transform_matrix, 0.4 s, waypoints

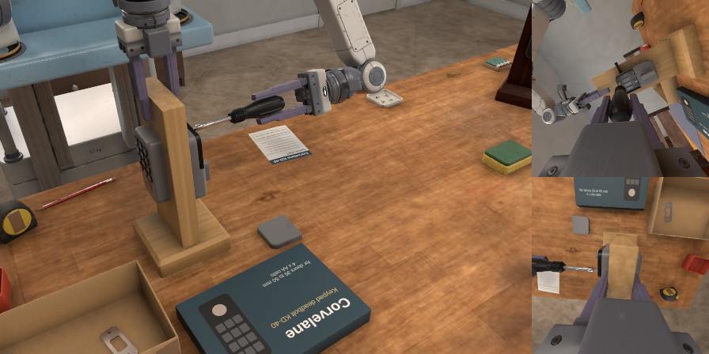R 708 10 285, 0 0 -100, 1 -100 0, 35. L 689 202 220, 0 -100 0, 37 0 -93, 33. Camera 1365 -193 649, -69 41 -60, 52 86 -1
right matrix: 1.000 0.012 -0.001 0.708 0.012 -1.000 0.000 0.010 -0.001 0.000 -1.000 0.285; gripper: 0.035
left matrix: -0.929 0.369 0.001 0.689 0.000 0.003 -1.000 0.202 -0.369 -0.929 -0.003 0.220; gripper: 0.033

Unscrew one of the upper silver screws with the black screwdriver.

right matrix: 1.000 0.005 -0.001 0.709 0.005 -1.000 0.004 0.013 -0.001 -0.004 -1.000 0.279; gripper: 0.025
left matrix: -0.020 1.000 0.004 0.692 0.002 0.004 -1.000 0.203 -1.000 -0.020 -0.002 0.220; gripper: 0.023
